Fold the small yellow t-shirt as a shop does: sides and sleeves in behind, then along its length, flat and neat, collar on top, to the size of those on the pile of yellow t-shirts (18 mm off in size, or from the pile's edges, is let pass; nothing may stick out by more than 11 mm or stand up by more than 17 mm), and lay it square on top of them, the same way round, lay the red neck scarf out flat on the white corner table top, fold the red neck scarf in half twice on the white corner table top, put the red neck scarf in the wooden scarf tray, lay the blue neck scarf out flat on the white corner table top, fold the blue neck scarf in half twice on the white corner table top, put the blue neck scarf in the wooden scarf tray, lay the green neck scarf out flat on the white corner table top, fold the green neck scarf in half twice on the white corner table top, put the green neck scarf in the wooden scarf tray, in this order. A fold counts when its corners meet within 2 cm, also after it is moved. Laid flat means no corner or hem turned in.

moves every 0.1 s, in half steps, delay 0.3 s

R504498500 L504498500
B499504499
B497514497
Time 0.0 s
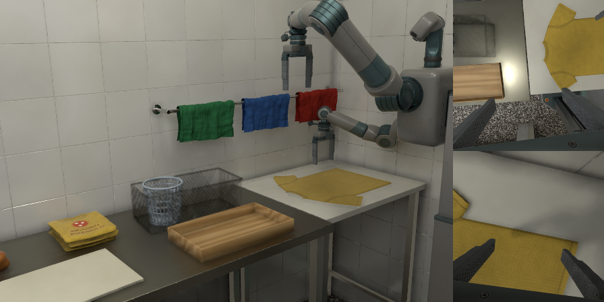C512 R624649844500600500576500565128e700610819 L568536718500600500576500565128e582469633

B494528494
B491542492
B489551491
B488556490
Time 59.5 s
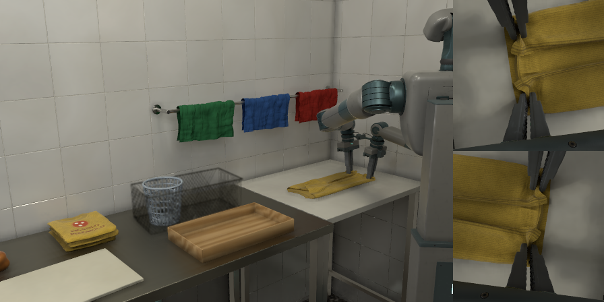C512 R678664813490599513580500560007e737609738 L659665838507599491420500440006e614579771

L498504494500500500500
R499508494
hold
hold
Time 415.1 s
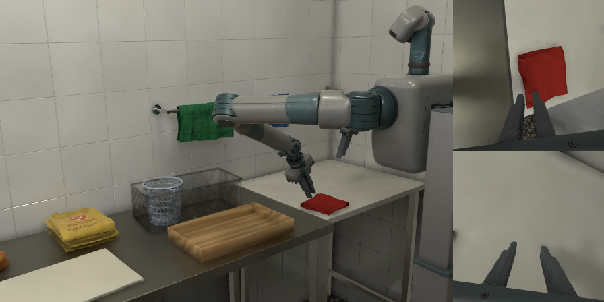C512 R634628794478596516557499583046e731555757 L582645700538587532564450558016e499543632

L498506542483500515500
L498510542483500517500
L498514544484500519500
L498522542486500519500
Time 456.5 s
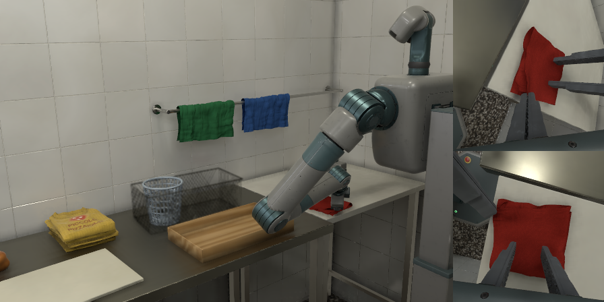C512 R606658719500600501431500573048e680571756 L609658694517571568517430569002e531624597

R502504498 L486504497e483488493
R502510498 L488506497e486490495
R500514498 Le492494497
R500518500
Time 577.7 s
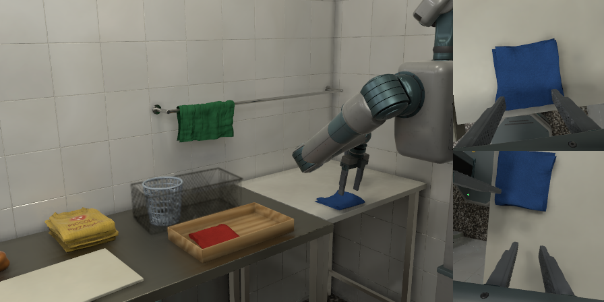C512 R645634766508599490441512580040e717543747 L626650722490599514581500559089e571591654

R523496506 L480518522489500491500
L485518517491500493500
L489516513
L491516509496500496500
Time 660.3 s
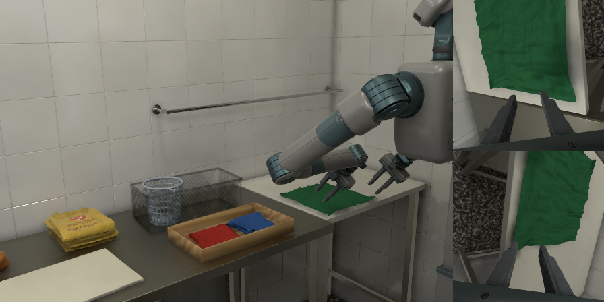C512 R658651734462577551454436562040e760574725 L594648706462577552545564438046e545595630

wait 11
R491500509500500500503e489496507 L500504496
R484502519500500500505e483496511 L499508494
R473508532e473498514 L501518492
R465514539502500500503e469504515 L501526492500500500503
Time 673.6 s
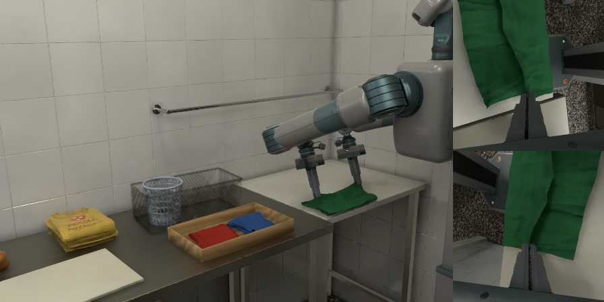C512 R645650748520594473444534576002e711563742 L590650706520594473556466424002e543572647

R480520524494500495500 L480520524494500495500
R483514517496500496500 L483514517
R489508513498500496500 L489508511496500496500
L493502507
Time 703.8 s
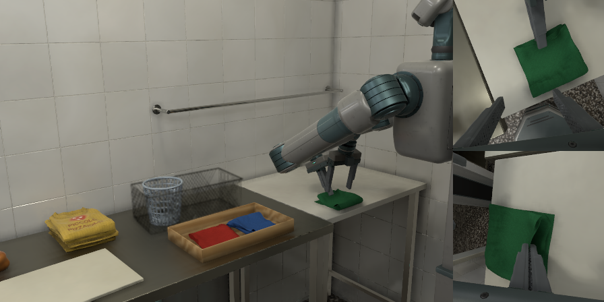C512 R611660738530587460449550570002e661569727 L613642705490597520592501539097e549588642

L551528534502482500503
L540522527500486500500
L530520520502490500500
L519528514
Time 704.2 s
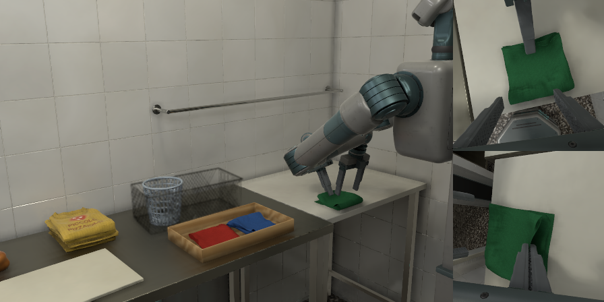C512 R611660738530587460449550570002e661569727 L622647712487597520585500553097e563593648

L511542509
L506548505
L504548500e507512493
L502540498
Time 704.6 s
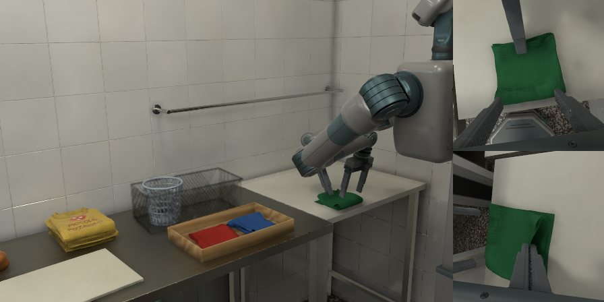C512 R611660738530587460449550570002e661569727 L628652716485597520581500559100e571595651

L500534498500500500500
L500526498
L500520498
hold
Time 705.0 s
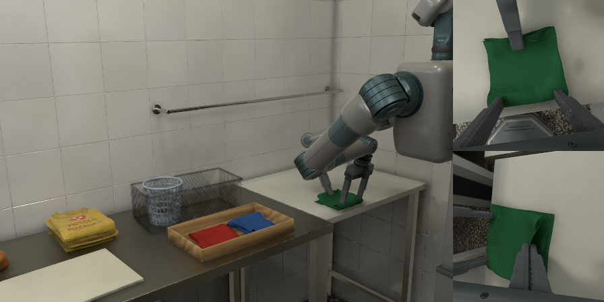C512 R611660738530587460449550570002e661569727 L629660717485597520581500559100e573597650

hold
hold
hold
hold
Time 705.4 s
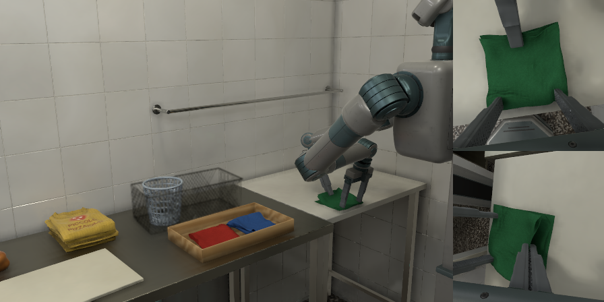C512 R611660738530587460449550570002e661569727 L629663717486597520581500559100e573598649

hold
hold
L498498496
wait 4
R502496496500500500510
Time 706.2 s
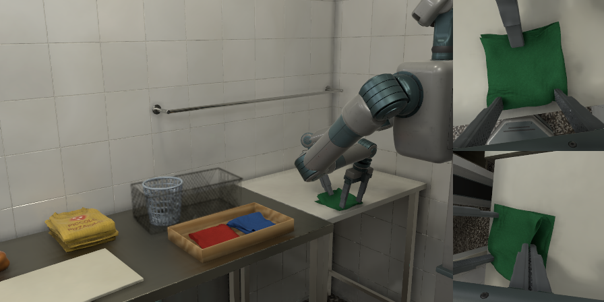C512 R611660738530587460449550570002e661569727 L628663717486597520581500559100e573598649

R502492496500500500520
R502490496
R502488498500500500508
R500486498
R498482500500500500504
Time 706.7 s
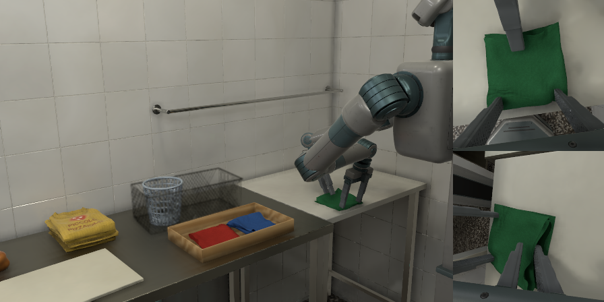C512 R611660738530587460449550570022e661569727 L628663717486597520581500559100e573598649

R496474502
R495468506
R493462509
R493458509500500500506
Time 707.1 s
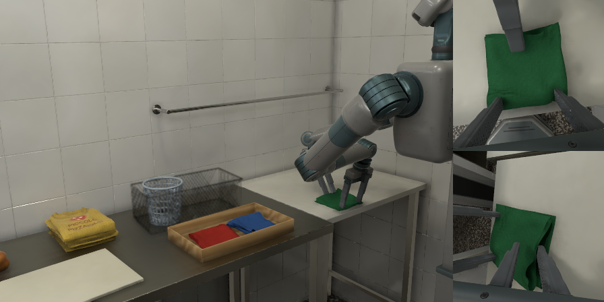C512 R611658738530587460449550570034e661568727 L628663717486597520581500559100e573598649

R496452502
R502450498e509470515
R510454499502500502500
R517460507504500504500
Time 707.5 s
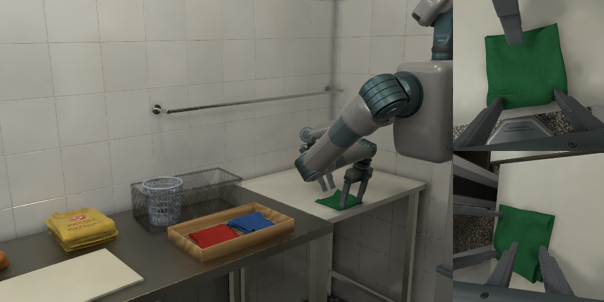C512 R610653740530587460449550570040e661566728 L628663717486597520581500559100e573598649

R525462516508500505500
R536460525511500507500
R549456538515500511500
R562454549519500514500
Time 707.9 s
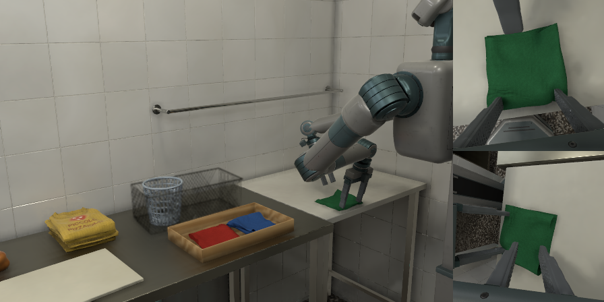C512 R610646741529587461448549570040e665561732 L628663717486597520581500559100e573599649

R575458554521500516500
R581462555524500518500e630464539
R587470555522500518500e629466531
R589476553521502516500
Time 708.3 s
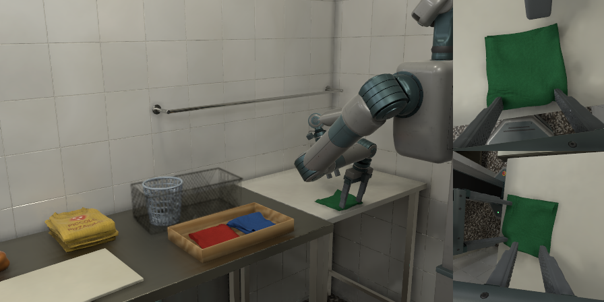C512 R617639747524592468446540574040e679556740 L628663717486597520581500559100e573599649

R589482553521500516500
R589488551521500514500
R586492549519500512500
R582494545515500513500
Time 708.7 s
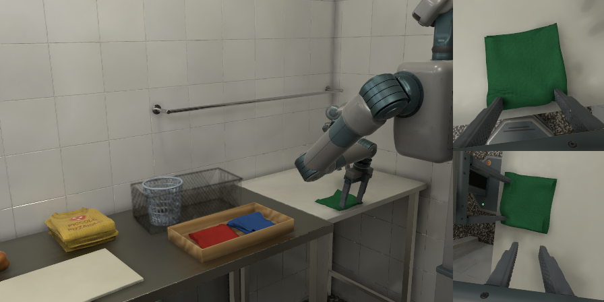C512 R631634756515597480442525578040e701550746 L628663717486597520581500559100e573598649

R572494540513500511500
R563496533511500509500e568488494
R548496526508500505500e552490494
R536496519506500503500
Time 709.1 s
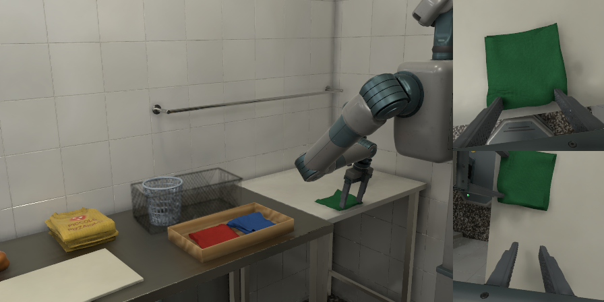C512 R645633765507599491441511580040e720548746 L628663717486597519581500559100e573598649

R521496510504500502500
hold
R504498498
hold
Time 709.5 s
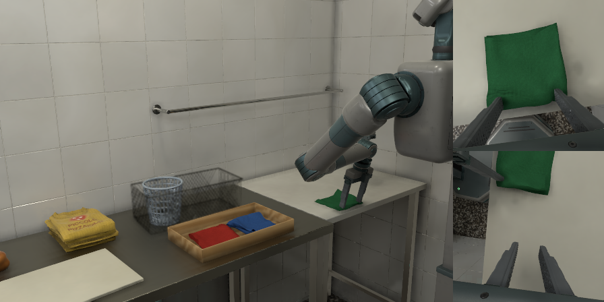C512 R654633770502600496441505580040e731546745 L628663717486597520581500559100e573599649

hold
hold
hold
hold
R496498496
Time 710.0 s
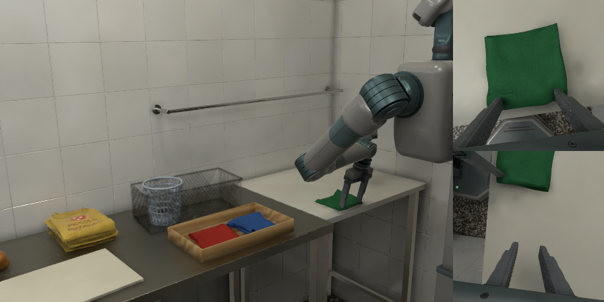C512 R655633771502600497441504580040e732546745 L628663717486597520581500559100e573599649

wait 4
L500492496
L500484496
L500470498
L500460498
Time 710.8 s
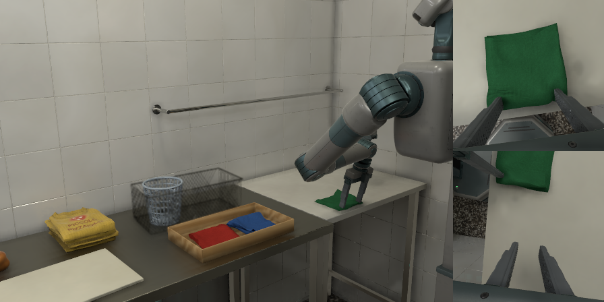C512 R655633771502600497441504580040e732546745 L628663717486597520581500559100e573599649

L498460500500496498500
L496464502498490498504
L493464507496484496500
L491462509494478495504
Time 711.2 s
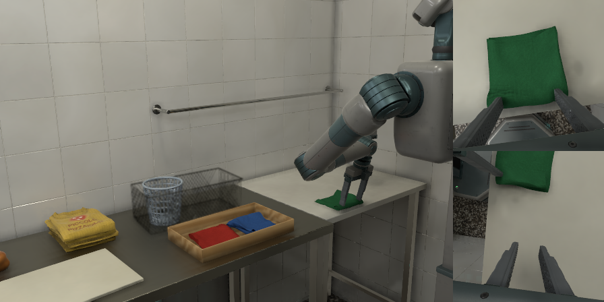C512 R655633771502600497441504580040e732546745 L628660717486597520581500559100e572598649

L487466515493470493500
L485472517491464491504e511486517
L484478519491460489500
L482482522493460489504
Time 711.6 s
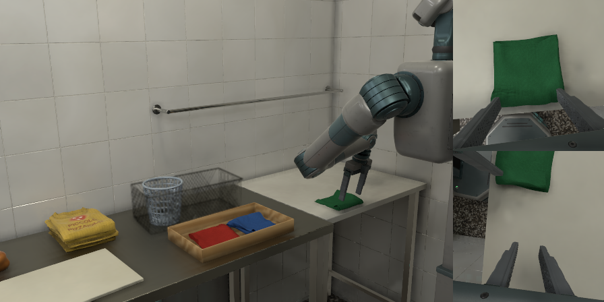C512 R655633771502600497441504580040e732546745 L628655718486597517577500563109e573596651

L484486521493458489500
L484488523493458489504
L484492521493458489500
L484494521493460489500
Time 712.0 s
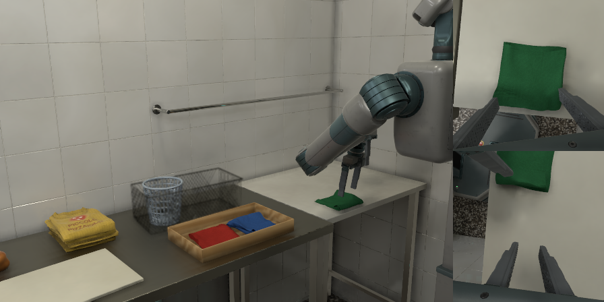C512 R655633771502600497441504580040e732546745 L625650722489599509561500579116e575594654

L484500519495462490500
L484502519497462490503
L485506515499466492500
L489506513499472494500
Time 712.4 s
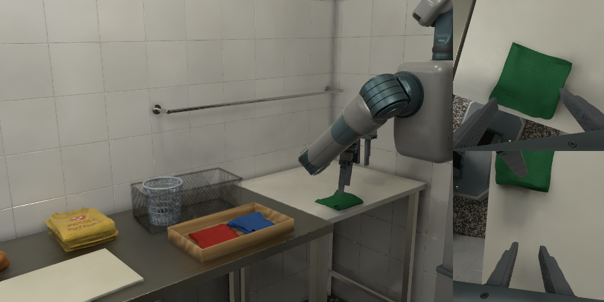C512 R655633771502600497441504580040e732546745 L623649726494600503541500591120e578594655

L493506509500478496500
L495504506500484498500
hold
hold
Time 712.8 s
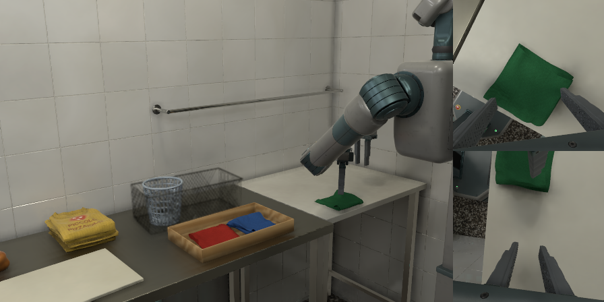C512 R655633771502600497441504580040e732546745 L621650729498600500524500597123e579594655

hold
hold
L500514496502500500487
L500530496500500500482
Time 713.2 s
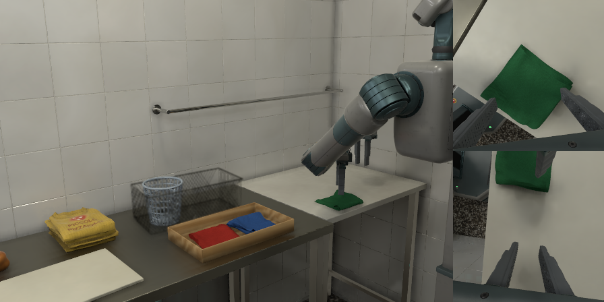C512 R655633771502600497441504580040e732546745 L620651730500600500516500599123e580595656

L500544496e506508496
L500548498e510508495
L500546498e508508495
L498542498e508506495
